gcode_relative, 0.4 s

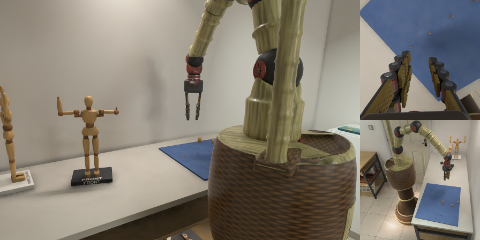R 513 -379 1041, -1 2 -100, -88 -47 0, 30. Base. Camera -144 776 1341, 52 -82 -24, -84 -54 3

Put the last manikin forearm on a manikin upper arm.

G91 G1 X-39.8 Y-77.8 Z-34.7 A0.0 B-0.2 C-11.1 S29.9
